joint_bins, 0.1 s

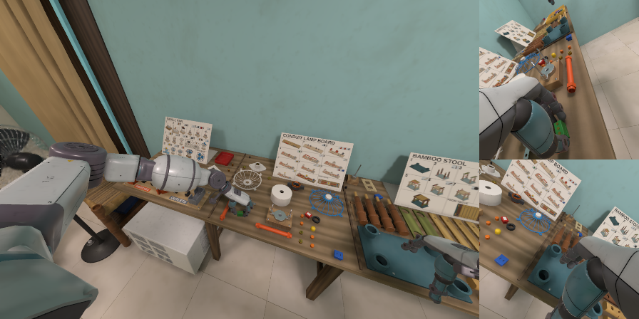R joints 31 90 -43 127 50 -50 53, 494 -430 990, -7 0 -100, 100 0 -7, 119, tips 21 -14 152, 30 130 154, 6 130 154. L joints 82 54 -106 97 102 -30 -44, 605 196 829, 1 0 -100, -31 95 -1, 29, tips 21 -32 153, 34 -81 155, 9 -82 155. Torso joints 557. Base. Camera 126 29 1552, 76 27 -60, 34 -94 0

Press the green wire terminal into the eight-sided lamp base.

128 128 128 128 128 128 128 255 128 128 128 128 128 128 128 128 128 128 128 128 128 128 128 128 25 128 124 127 128 130 128 128 129 127 128 128 128 128
